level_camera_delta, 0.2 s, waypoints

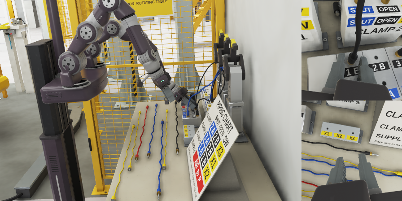R 51 457 1402, 40 91 10, 29 -2 -96, 25. L 193 625 1740, 71 64 -29, -38 -1 -93, 25. Base. Camera 702, -3 31 95, 100 8 0

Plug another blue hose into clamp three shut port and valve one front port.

R494515473491491504500 L495497502501500501500 B500500500
